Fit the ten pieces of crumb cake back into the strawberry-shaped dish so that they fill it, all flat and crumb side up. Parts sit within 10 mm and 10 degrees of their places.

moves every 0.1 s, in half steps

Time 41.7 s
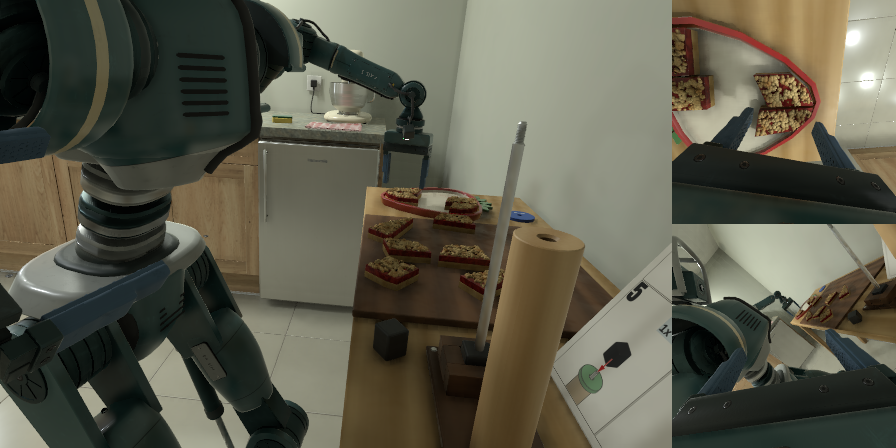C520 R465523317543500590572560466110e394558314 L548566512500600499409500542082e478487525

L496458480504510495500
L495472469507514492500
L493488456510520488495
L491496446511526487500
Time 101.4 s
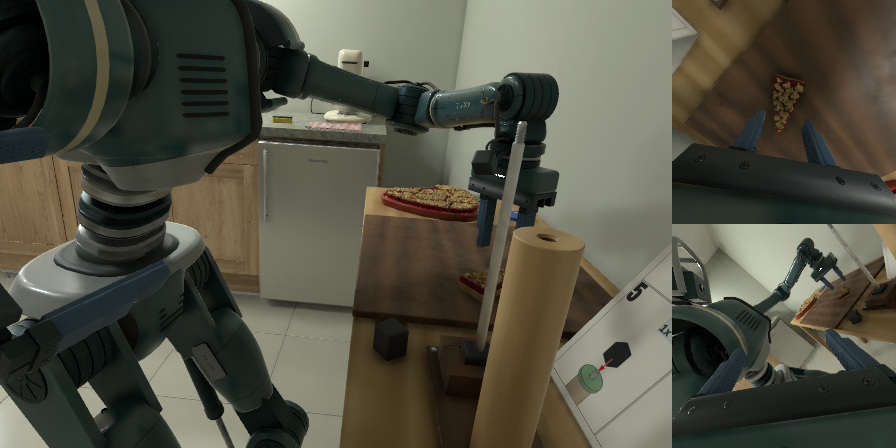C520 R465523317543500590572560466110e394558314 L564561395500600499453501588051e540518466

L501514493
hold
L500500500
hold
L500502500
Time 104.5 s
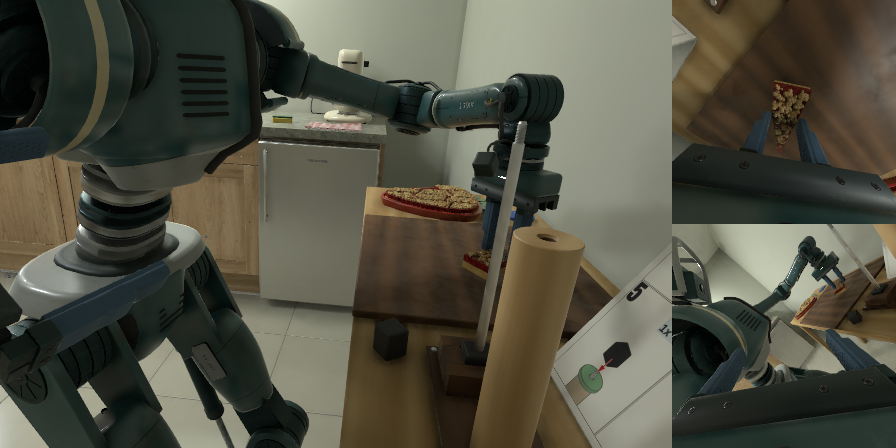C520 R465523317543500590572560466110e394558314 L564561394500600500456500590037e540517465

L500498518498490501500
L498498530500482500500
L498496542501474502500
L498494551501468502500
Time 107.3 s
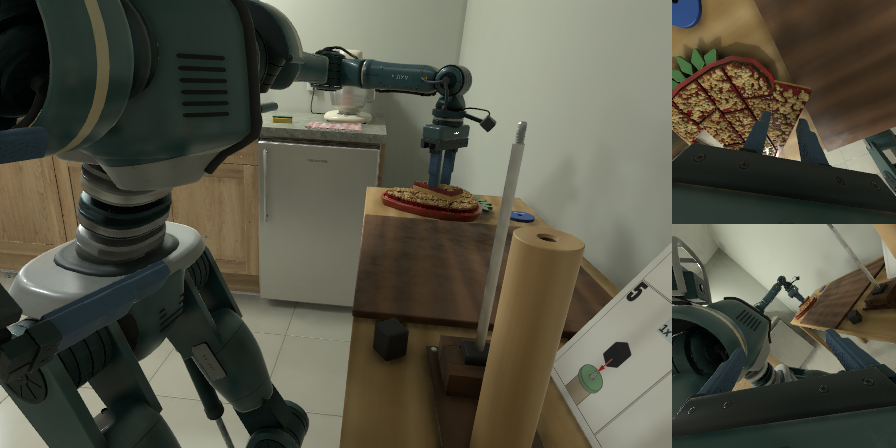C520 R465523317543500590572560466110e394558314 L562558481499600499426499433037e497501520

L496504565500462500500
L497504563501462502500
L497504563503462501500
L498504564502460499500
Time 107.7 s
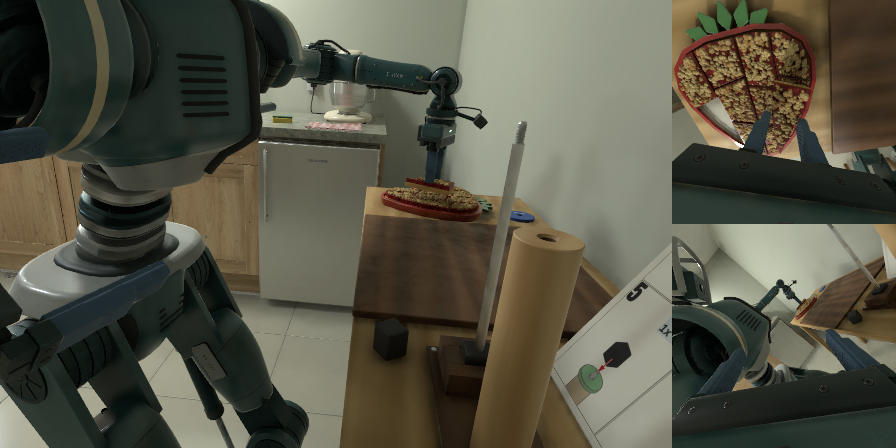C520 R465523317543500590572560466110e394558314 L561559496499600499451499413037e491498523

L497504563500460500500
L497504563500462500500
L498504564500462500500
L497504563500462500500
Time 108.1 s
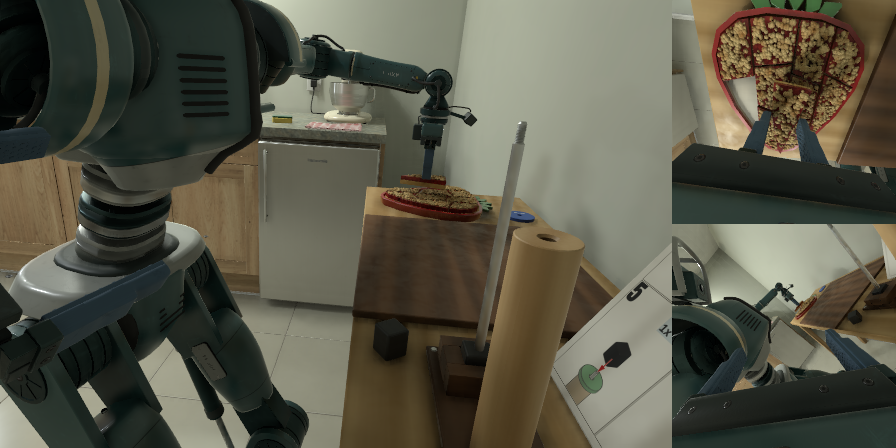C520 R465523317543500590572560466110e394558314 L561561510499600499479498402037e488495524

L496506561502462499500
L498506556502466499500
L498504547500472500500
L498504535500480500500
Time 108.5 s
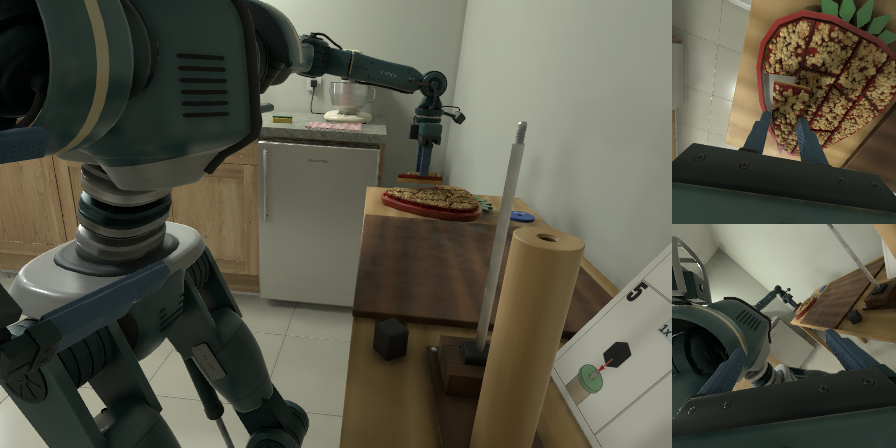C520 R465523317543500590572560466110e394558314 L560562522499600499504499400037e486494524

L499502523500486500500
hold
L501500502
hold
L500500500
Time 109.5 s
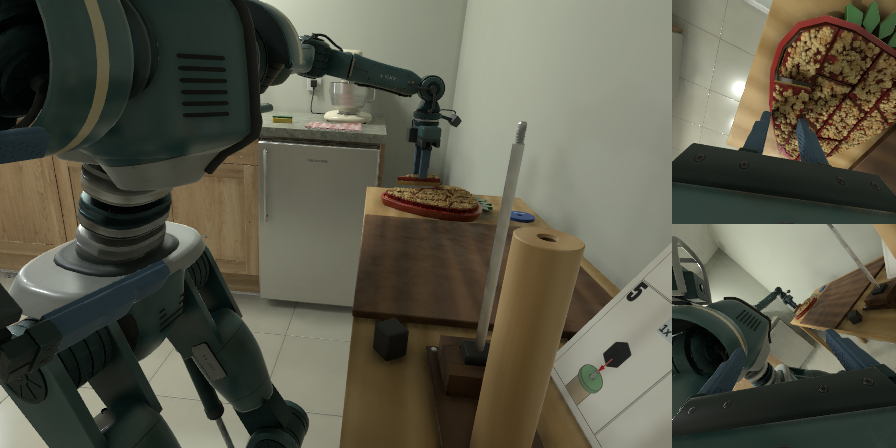C520 R465523317543500590572560466110e394558314 L560564525499600498510499401037e487495524

L501522497
L504520495
L505516497
L502514499500498500514
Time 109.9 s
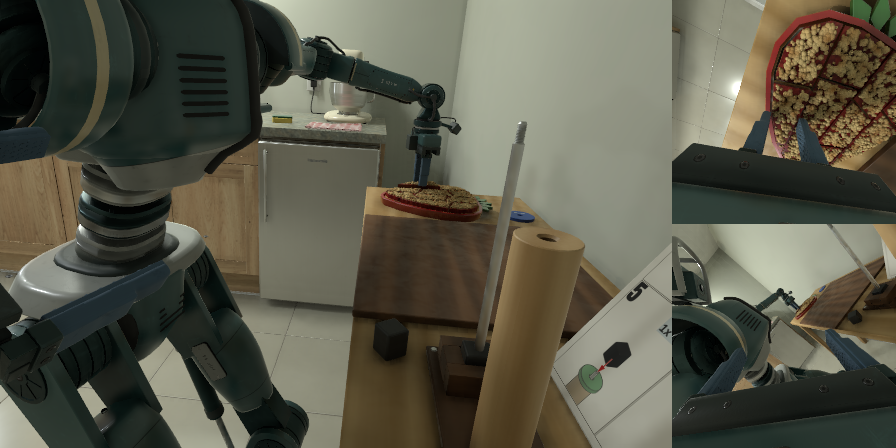C520 R465523317543500590572560466110e394558314 L561569525499600498510499401037e488496523

L500508500500500500506
hold
hold
hold
hold
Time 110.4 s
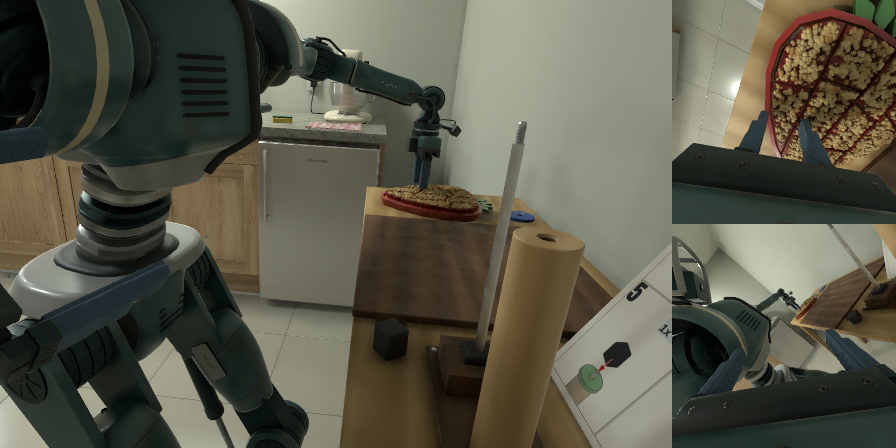C520 R465523317543500590572560466110e394558314 L561570525499600498510499401043e488496523

L500482500
L499462498
L499448494503498496500
L498446488503498494540
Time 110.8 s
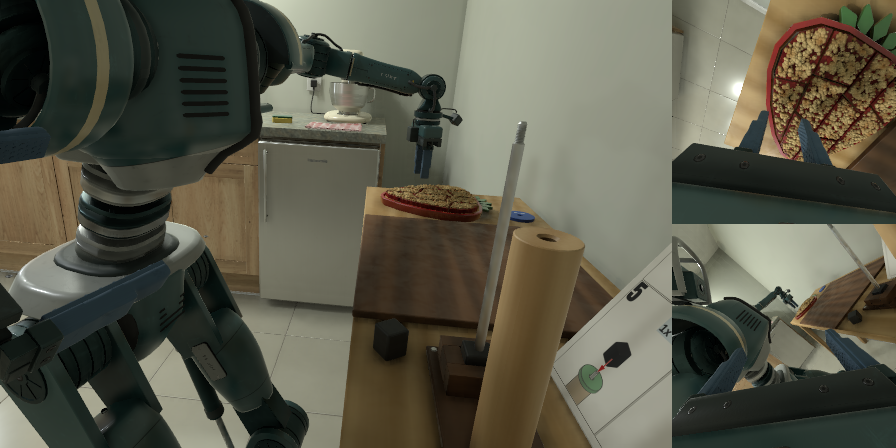C520 R465523317543500590572560466110e394558314 L561562524501600500511499401043e487495524

L495450478508500489540
L493456465512500484540e461480507
L492462450513500477540
L489466440515502474540
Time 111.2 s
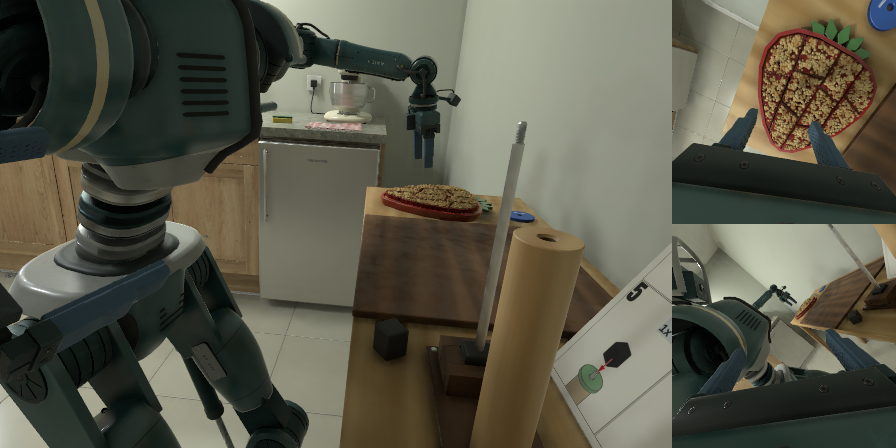C520 R465523317543500590572560466110e394558314 L559553515515599509511507401076e479490525

L486464431517502473539
L486462426516500471500
L487466432514500472500
L490472444511500478500
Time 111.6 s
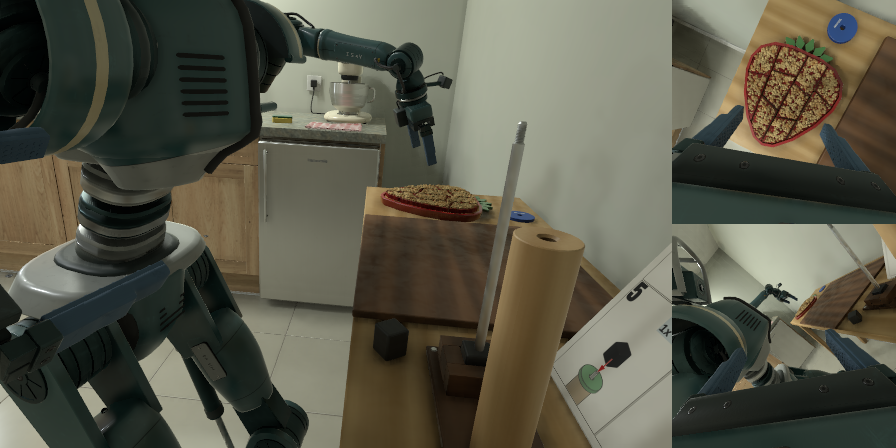C520 R465523317543500590572560466110e394558314 L556546502533592519513516402108e471485525

L494478458508500485500
L497486472505500488500
L497492486503500494500
hold
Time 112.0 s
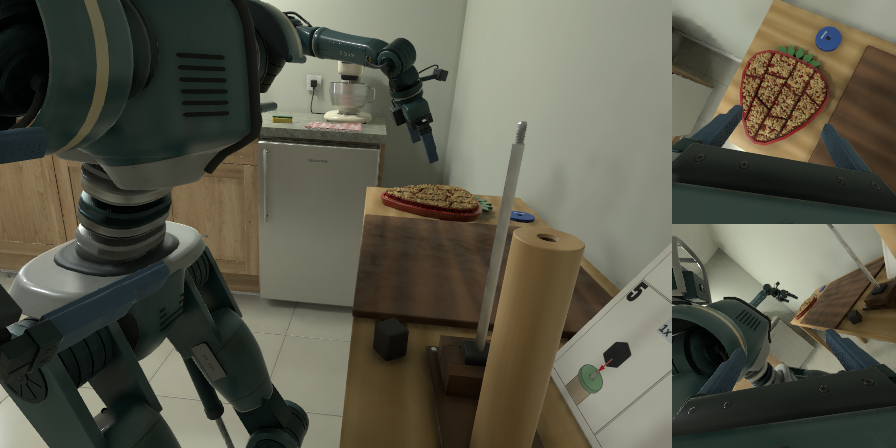C520 R465523317543500590572560466110e394558314 L555542495541588524515519403110e471485525

hold
hold
hold
hold
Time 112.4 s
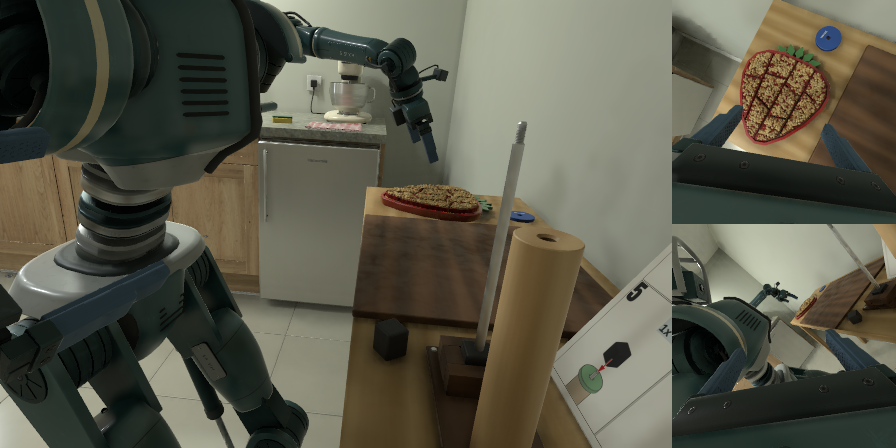C520 R465523317543500590572560466110e394558314 L555542495541588524515519403110e471485525

hold
hold
hold
hold
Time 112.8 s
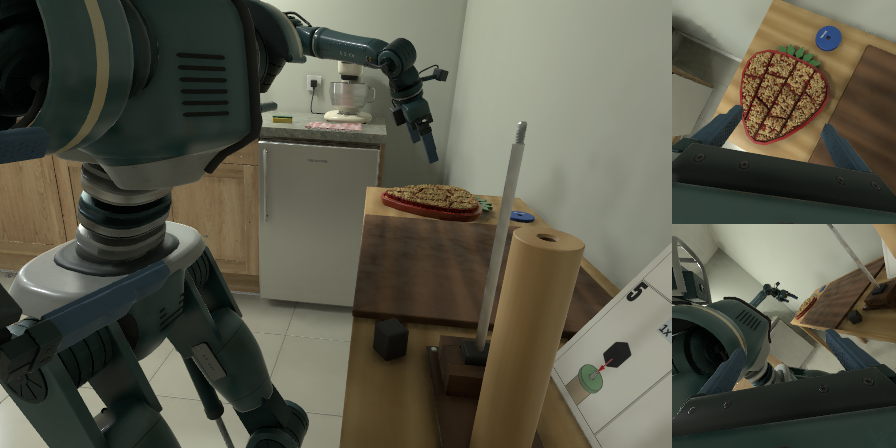C520 R465523317543500590572560466110e394558314 L555542495541588524515519403110e471485525

done
